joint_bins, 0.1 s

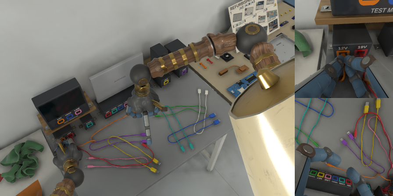R joints 28 97 -102 102 94 -77 8, 658 -44 199, 0 0 -100, 43 90 0, 23, tips 0 -22 163, 146 0 157, 0 21 163, -143 0 161. L joints 60 74 -122 99 -12 -40 -125, 837 333 43, 88 -6 -47, 29 -73 62, 8, tips 0 13 180, 10 0 184, 1 -15 180, -15 1 180. Torso joints 352. Base. Camera 89 262 1184, 52 -30 -80, -55 -83 -5

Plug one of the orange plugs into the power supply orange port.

128 128 128 128 128 128 128 31 128 128 128 128 128 128 128 128 128 128 128 128 125 133 127 128 138 129 127 36 128 131 128 136 128 128 128 123 127 123 128 128 128 128 128 128
